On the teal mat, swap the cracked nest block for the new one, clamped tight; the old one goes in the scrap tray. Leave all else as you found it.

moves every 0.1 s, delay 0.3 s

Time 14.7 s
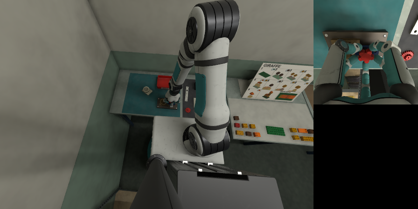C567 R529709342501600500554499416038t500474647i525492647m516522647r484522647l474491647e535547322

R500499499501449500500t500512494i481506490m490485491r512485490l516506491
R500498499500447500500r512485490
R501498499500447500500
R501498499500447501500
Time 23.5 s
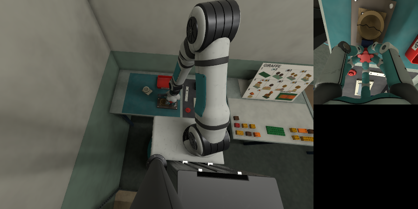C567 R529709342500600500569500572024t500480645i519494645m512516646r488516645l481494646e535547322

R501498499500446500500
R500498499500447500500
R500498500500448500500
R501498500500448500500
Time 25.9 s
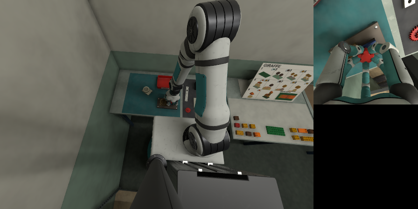C567 R529709342500600499503499400024t500480645i519494645m512516646r488516645l481494646e535546322

R501499500500499500500r500500499
R501499499500500500500t500499499i500500499m500500499r500500499l500500499
Ri500499499r500500499l499499499
R501499499500502500500t500495500i504498500m503502500r498503500l496498500
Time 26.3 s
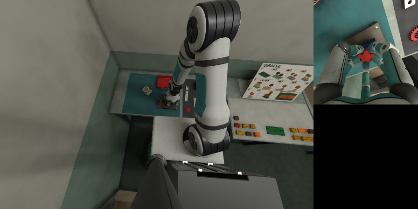C567 R529708342500600500505500400028t500478646i521494646m513518647r487518646l479494646e535546321

R501499499500505500500t500492501i509496500m506507500r495507500l491497500
R501499499500523500500i508497501m507508500r494507501l492497501
R501499499500542500500t500495501m504505500r496504501
R501499499500551500500
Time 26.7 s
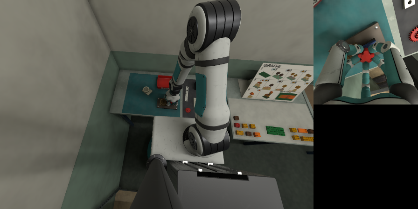C567 R529708342500600500504500400030t500477645i522493645m514519646r487519645l478493646e535546321

R500499499500553500500m499500500
R500499499500553500500
R501500499500553500500
R501500499501553500500
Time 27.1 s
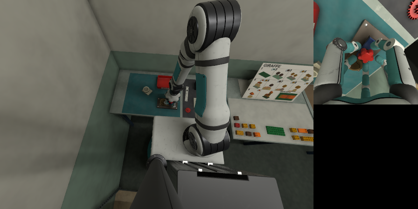C567 R529708342500600500453500412046t500469646i530490646m519526646r481525646l470490646e535546321

R501499499501552500500
R501499499500552500500
R501499499500553500500
R501499499500553500500
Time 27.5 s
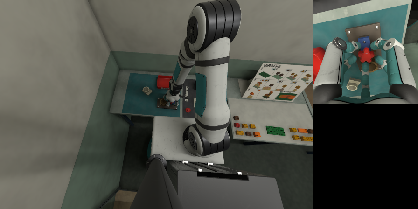C567 R529709342500600500404500473046t500469646i530490646m518525646r481525646l470490646e535546321

R500499499500553500500
R501499499500553500500
R501499499500552500500
R501499499500553500500
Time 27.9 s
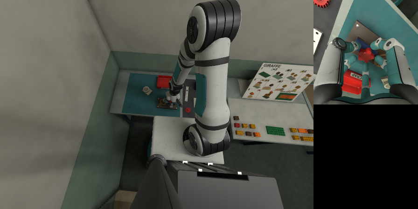C567 R529708342500600500413500549046t500469646i530490646m518525646r481525646l470490646e535546321

R501499499501553500500
R501500499501553500500
R500500499500553501500
R500499499500552501500
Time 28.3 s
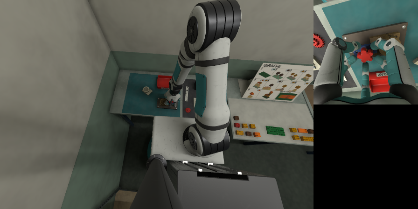C567 R529708342500600500475500597046t500469646i530490646m518525646r481525646l470490646e535546321

R501499499500552500500
R501499499500553500500
R501499499500553500500
R501499499500553500500
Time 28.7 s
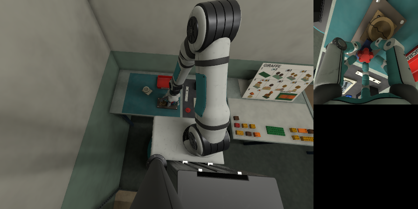C567 R529709342500600500552500586046t500469646i530490646m518525646r481525646l470490646e535546321

R501499499500552500500
R501499499500551500500
R501499499500535500500
R501499499501514500500
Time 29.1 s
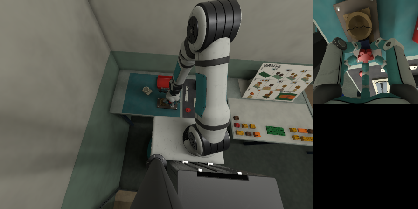C567 R529708342500600500599500513046t500469646i530490646m518525646r481525646l470490646e535546321

hold
hold
R500500499500498500500t500501500r501500500l500501500
R500500499500497500500t500504500i497501500m498497500r503497500l504502500
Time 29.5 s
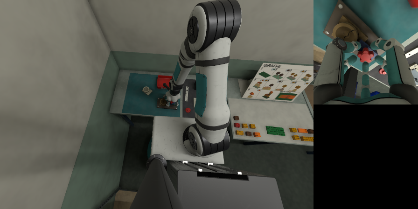C567 R529708342500600500596500472046t500469646i530490646m518525646r481525646l470490646e535546321

Rt500508500i493502500m496494500r505494500l507503500
R501499500500498500500t500505500i490503500m494492500r506492500l510503500
R501499500500493500500t500505500i496501500m498497500r503496500l505501500
R501499499500486500500t500504500i496502500m497496500r503496500l505501500
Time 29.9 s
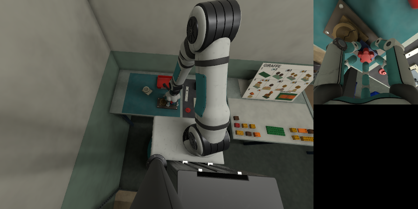C567 R529709342500600500596500474045t500470646i529490646m518525646r482525646l471491646e535546321

R501499499500471500500t500502499i498501499m499498499r502497498l503501498
R501499499500456500500t500505497i491503496m495492496r507492495l509504495
R501499499500450500500t500509494i486504492m491487492r510487491l514506491
R501499500500449500500t500512494i483506490m489485490r512485490l517507490
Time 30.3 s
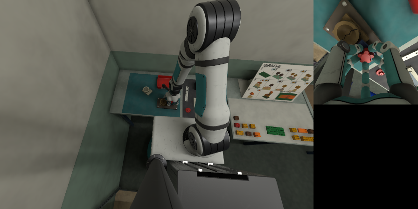C567 R529709342500600500599500485031t500477647i522493646m514520646r486519647l478492647e535546321

R501498500500449501500t500513493i482506489m488485489r512484488l520506488
R500498499500449501500t500512494r511484489l519506489
R500498500500447500500
R501497500500448500500
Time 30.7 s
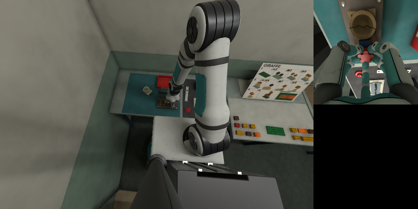C567 R529709342501600500585499553025t500479645i519493645m512516645r488516645l480493645e535546321

R501498499500449500500
R501498499500449500500
R501497499500449500500
R501498499500449500500
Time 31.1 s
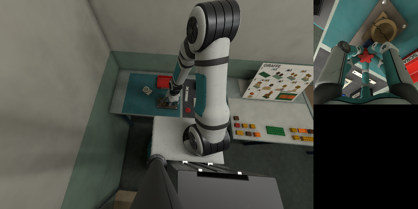C567 R529709342500600500524500597024t500479645i519493645m512516645r488516645l481493645e535546321

R501498499500449501500
R501497500500449501500
R501498500500447500500
R500498499500448500500
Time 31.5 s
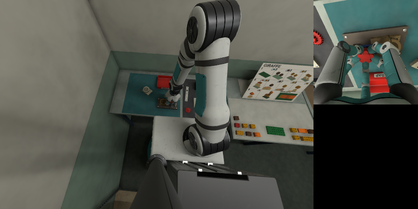C567 R529709342500600500442500581024t500479645i519494645m512516645r488516645l481493645e535546321

R500497499500449500500r510484490l519505489
R501498500500448500500
R501498500500448500500
R501497500500449501500
